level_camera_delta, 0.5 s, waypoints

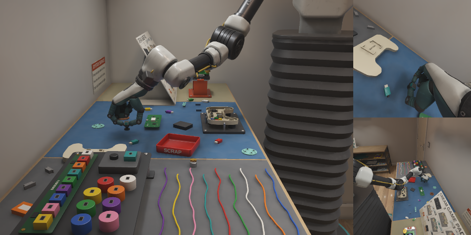R -151 338 949, 0 100 0, -99 0 10, 9, tips 18 29 107, 18 62 108, 7 44 69, -10 41 61, -21 40 55. Base. Camera 372, 0 31 95, 100 0 0

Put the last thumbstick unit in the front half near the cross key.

R527476515500475500498t500501499i500497499m500500500r500500500l501499501 B500500500
